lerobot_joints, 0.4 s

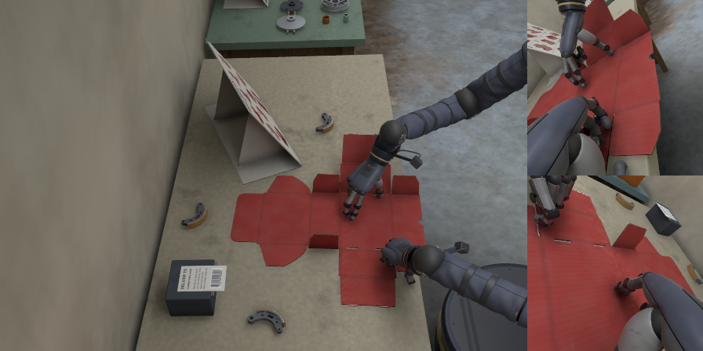R joints 31 19 -43 92 35 -64 -2, 549 -36 15, 3 1 -100, 72 69 3, 96, tips 15 -12 122, 23 104 125, 7 106 125, -10 40 66, -21 39 60. L joints 21 46 -40 101 75 -53 -41, 467 169 -1, 4 -10 -99, -39 91 -11, 30, tips 16 -16 107, 16 -78 108, 6 -43 74, -10 -40 66, -21 -39 60. Torso joints 699. Base. Camera 666 1131 1251, 10 -72 -69, -100 -7 -7
{"right_j1.pos": 31.2, "right_j2.pos": 18.9, "right_j3.pos": -43.1, "right_j4.pos": 91.9, "right_j5.pos": 35.3, "right_j6.pos": -63.9, "right_j7.pos": -1.9, "right_grip.pos": 100, "right_thumb_x.pos": 15.4, "right_thumb_y.pos": -11.9, "right_thumb_z.pos": 122.2, "right_index_x.pos": 23.4, "right_index_y.pos": 104.3, "right_index_z.pos": 124.8, "right_middle_x.pos": 6.7, "right_middle_y.pos": 106.3, "right_middle_z.pos": 124.7, "right_ring_x.pos": -9.9, "right_ring_y.pos": 40.1, "right_ring_z.pos": 66.3, "right_little_x.pos": -21.3, "right_little_y.pos": 39.0, "right_little_z.pos": 59.8, "left_j1.pos": 21.1, "left_j2.pos": 46.1, "left_j3.pos": -39.6, "left_j4.pos": 100.8, "left_j5.pos": 75.2, "left_j6.pos": -53.2, "left_j7.pos": -41.3, "left_grip.pos": 31, "left_thumb_x.pos": 16.1, "left_thumb_y.pos": -15.8, "left_thumb_z.pos": 106.9, "left_index_x.pos": 16.2, "left_index_y.pos": -77.6, "left_index_z.pos": 107.6, "left_middle_x.pos": 6.2, "left_middle_y.pos": -43.3, "left_middle_z.pos": 74.4, "left_ring_x.pos": -9.8, "left_ring_y.pos": -40.2, "left_ring_z.pos": 66.2, "left_little_x.pos": -21.5, "left_little_y.pos": -39.2, "left_little_z.pos": 59.9, "t1.pos": 698.9, "forward.pos": 0.0, "left.pos": 0.0, "turn_left.pos": 0.0}

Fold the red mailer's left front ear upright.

{"right_j1.pos": 31.2, "right_j2.pos": 18.5, "right_j3.pos": -43.7, "right_j4.pos": 89.8, "right_j5.pos": 36.1, "right_j6.pos": -63.8, "right_j7.pos": -2.9, "right_grip.pos": 91, "right_thumb_x.pos": 16.0, "right_thumb_y.pos": -8.3, "right_thumb_z.pos": 123.1, "right_index_x.pos": 24.0, "right_index_y.pos": 105.8, "right_index_z.pos": 123.7, "right_middle_x.pos": 9.2, "right_middle_y.pos": 102.9, "right_middle_z.pos": 126.2, "right_ring_x.pos": -10.0, "right_ring_y.pos": 40.5, "right_ring_z.pos": 66.4, "right_little_x.pos": -20.7, "right_little_y.pos": 38.7, "right_little_z.pos": 59.2, "left_j1.pos": 21.8, "left_j2.pos": 43.9, "left_j3.pos": -40.8, "left_j4.pos": 100.6, "left_j5.pos": 72.5, "left_j6.pos": -53.4, "left_j7.pos": -39.1, "left_grip.pos": 31, "left_thumb_x.pos": 16.2, "left_thumb_y.pos": -15.7, "left_thumb_z.pos": 106.9, "left_index_x.pos": 16.1, "left_index_y.pos": -77.8, "left_index_z.pos": 107.1, "left_middle_x.pos": 6.3, "left_middle_y.pos": -43.3, "left_middle_z.pos": 74.5, "left_ring_x.pos": -9.8, "left_ring_y.pos": -40.2, "left_ring_z.pos": 66.2, "left_little_x.pos": -21.3, "left_little_y.pos": -39.2, "left_little_z.pos": 60.0, "t1.pos": 698.0, "forward.pos": 0.0, "left.pos": 0.0, "turn_left.pos": 0.0}
